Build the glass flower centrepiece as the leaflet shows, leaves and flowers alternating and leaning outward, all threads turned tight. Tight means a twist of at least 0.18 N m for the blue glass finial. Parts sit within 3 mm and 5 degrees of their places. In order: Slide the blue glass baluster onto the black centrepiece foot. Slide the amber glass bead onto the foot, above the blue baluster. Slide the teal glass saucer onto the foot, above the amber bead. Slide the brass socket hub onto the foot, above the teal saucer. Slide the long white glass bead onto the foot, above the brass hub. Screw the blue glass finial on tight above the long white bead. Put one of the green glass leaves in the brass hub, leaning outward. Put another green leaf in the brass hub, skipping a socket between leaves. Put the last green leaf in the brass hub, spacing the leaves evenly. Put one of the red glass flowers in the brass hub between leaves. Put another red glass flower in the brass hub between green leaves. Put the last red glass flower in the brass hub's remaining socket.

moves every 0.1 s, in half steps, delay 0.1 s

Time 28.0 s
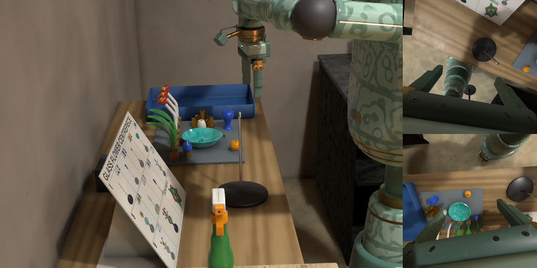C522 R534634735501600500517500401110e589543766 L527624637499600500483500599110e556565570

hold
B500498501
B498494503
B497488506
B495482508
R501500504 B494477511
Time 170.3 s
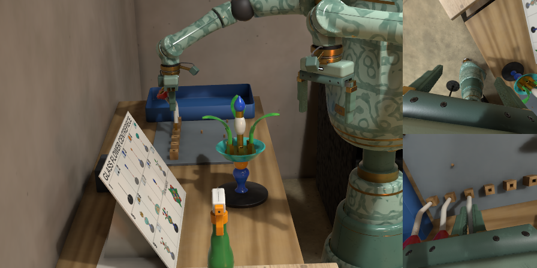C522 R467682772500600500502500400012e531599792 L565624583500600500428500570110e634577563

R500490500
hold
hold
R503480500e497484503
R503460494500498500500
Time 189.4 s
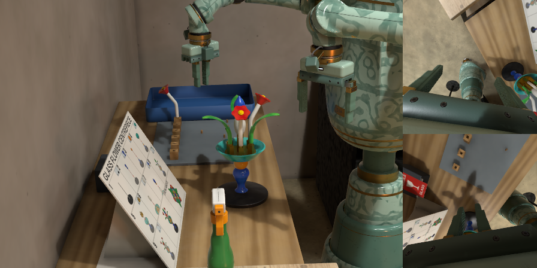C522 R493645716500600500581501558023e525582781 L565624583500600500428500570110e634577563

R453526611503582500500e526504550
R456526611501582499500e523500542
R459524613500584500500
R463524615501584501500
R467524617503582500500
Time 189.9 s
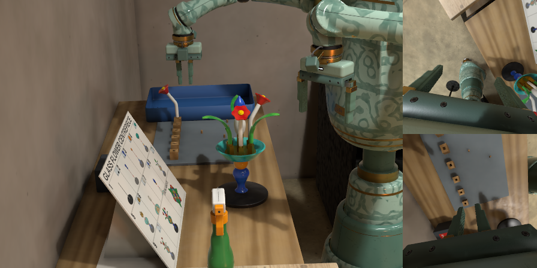C522 R480652746500600501599500484023e532584794 L565624583500600500428500570110e634577563

R471524615501580499500
R473524617500582500500
R476524617501582501500
R477524618503580500500
R478524617500580500500
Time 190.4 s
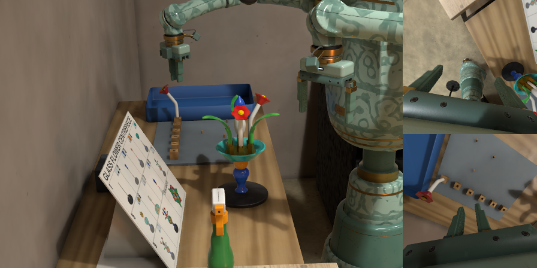C522 R471659777501600501560500420023e537587802 L565624583500600500428500570110e634577563

R482524606500574500500
R483522590500564500500e488510484
R489526558501540501500e486510483
R492528527501518501500e488516484
R498520507e495512491
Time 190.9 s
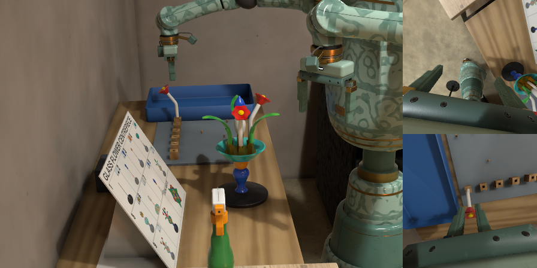C522 R467665803502600500503500400023e535591800 L565624583500600500428500570110e634577563

Re499504499
hold
hold
hold
hold
R501500499
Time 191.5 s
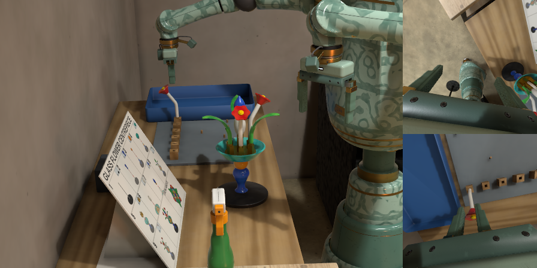C522 R466668804502600500501500400023e535593799 L565624583500600500428500570110e634577563

R500500497
hold
hold
hold
R501510501
R500524500
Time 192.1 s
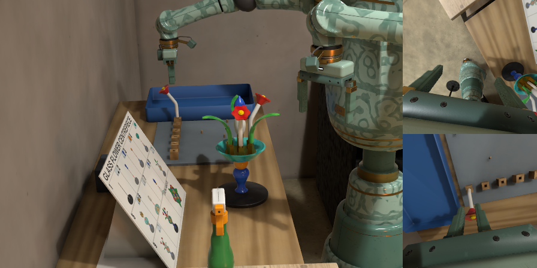C522 R466668803502600500502500400023e534593799 L565624583500600500428500570110e634577563

R500544500
R503560500
R503568500
R503566500
R500554500
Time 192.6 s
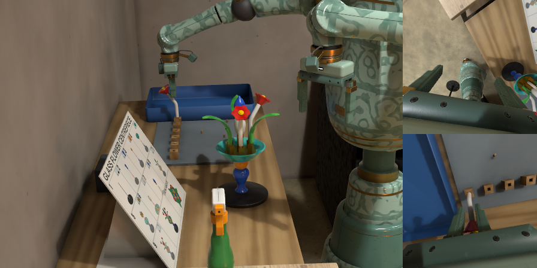C522 R467683803503600500502500400023e532600794 L565624583500600500428500570110e634577563

R500536500
R500518500
hold
hold
hold
hold
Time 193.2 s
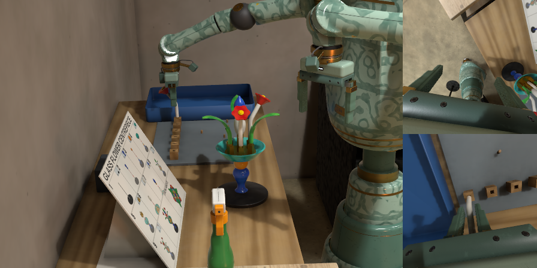C522 R467690803502600500502500400023e531607790 L565624583500600500428500570110e634577563

R501498501500500500486
hold
hold
R501500499500500500496
hold
R500500500500500500495
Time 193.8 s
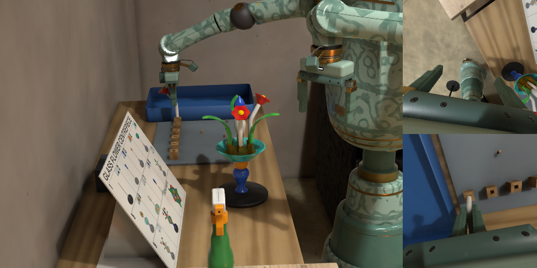C522 R467689803502600500502500400012e531607790 L565624583500600500428500570110e634577563

hold
hold
R503498500500500503500
R504492502500500506500
R504474502
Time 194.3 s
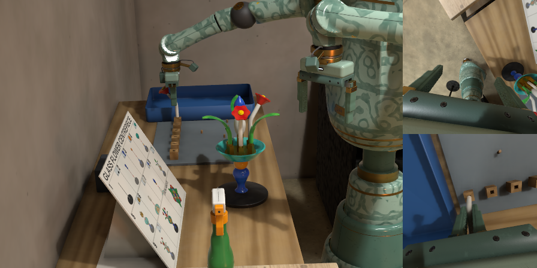C522 R467689803501600500501500400012e532606791 L565624583500600500428500570110e634577563

R501456501
R500454500
R500460500
R501476499
hold
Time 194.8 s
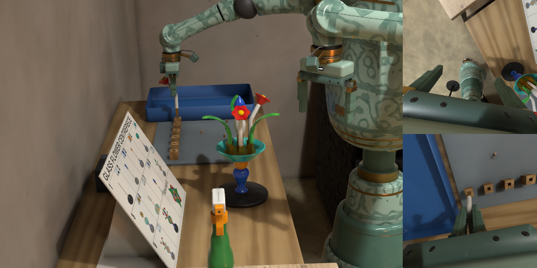C522 R467680803500600500501500400012e534599798 L565624583500600500428500570110e634577563

hold
hold
R501478499
R502456493e507468513
R508446465500504500500
R515450434500508500500
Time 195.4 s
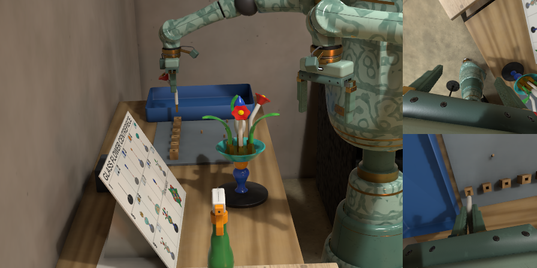C522 R467675803500600500501500400012e536595800 L564624583500600500428500570110e634577563

R520458404500510500500
R523466387499512499500
R524470378499514499500
R525470375499514499500e481474477
R525470375499514499500e480470470
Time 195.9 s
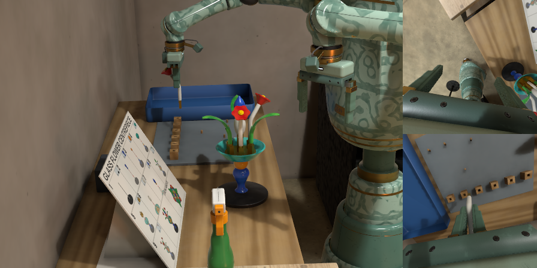C522 R472665778499600500491500400012e537587802 L565624583500600500428500570110e634577563

R526472376500514500500
R526472376500514500500
R524472378499514499500
R523470376499514499500
R523470376500514500500
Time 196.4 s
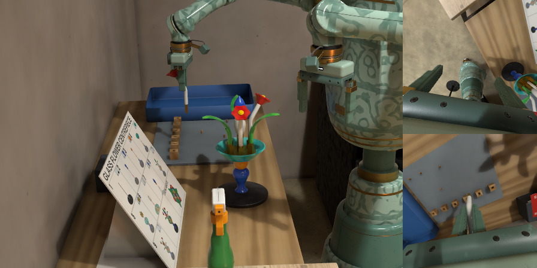C522 R479657745500600501478500402012e530581791 L565624583500600500428500570110e634577563

R524470378499514501500e472470424
R527470378497514500500e475466416
R526470379497512500500
R523472379500512500500
R523470376500514500500
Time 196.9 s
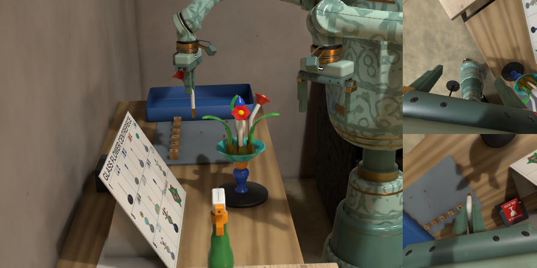C522 R486650712500600500466500406012e524573770 L565624583500600500428500570110e634576563

R527470378499514501500
R533474381499514501500
R540480385499512501500
R552494401500508500500
R562506420500506500500
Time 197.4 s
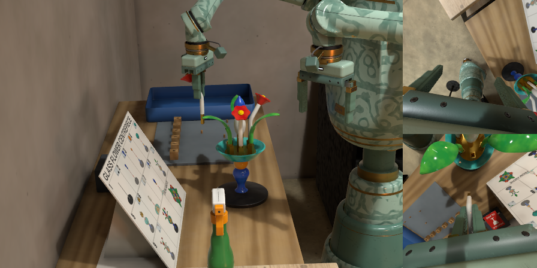C522 R494643680500600500455500411012e523569743 L565624583500600500428500570110e634576563

R558514445
R546514467
R526508487
R509502497
hold
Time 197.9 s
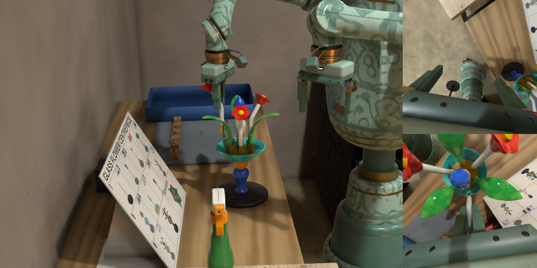C522 R507646667500600501452500412012e526569733 L565624583500600500428500570110e634576563

hold
hold
hold
R500498503
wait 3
R507500496
R516504493
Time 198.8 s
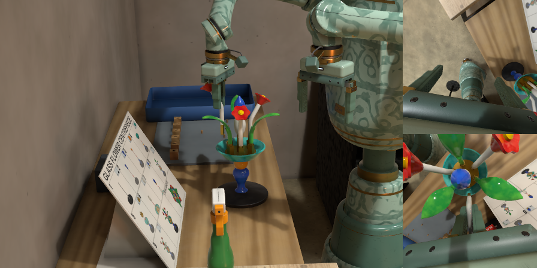C522 R507646667500600500452500412012e526569733 L565624583500600500428500570110e634576563

R521506491
R523508489499500501500
R517508492e505494490
R510510496
R503512497
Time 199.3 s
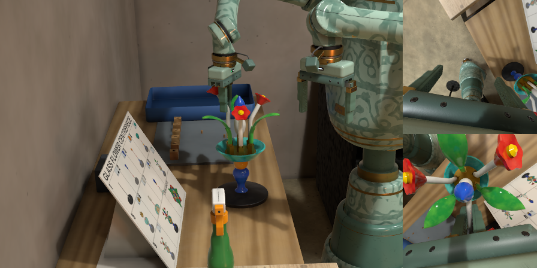C522 R511648665499600500452500412012e526568731 L565624583500600500428500570110e634577563

R500516500
R501522501
R501526501
R500526500
R500524500
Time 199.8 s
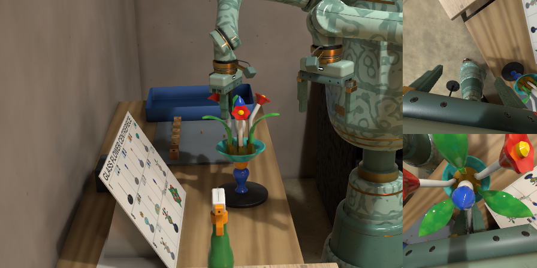C522 R512653664499600500452500412012e526571730 L565624583500600500428500570110e634577563

R501514501
hold
hold
R500502500501500499511
hold
